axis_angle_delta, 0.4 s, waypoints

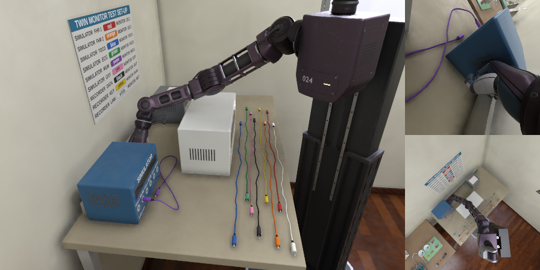R 495 -478 60, 7 -23 -97, 71 70 -12, 0, tips 29 54 85, 17 35 53, 5 34 54, -8 32 49, -19 32 46. Base. Camera 829 414 666, -51 -71 -49, -80 60 -4

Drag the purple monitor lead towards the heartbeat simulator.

position: 3.1 3.1 0.2; rotation: -0.80 0.60 -0.08 2.4; thumb: 0.1 0.1 0.1; index: 0.0 -0.1 0.0; middle: 0.0 0.0 0.0; ring: 0.0 0.0 0.0; little: 0.0 0.0 0.0
base: 0.0 0.0 -0.1
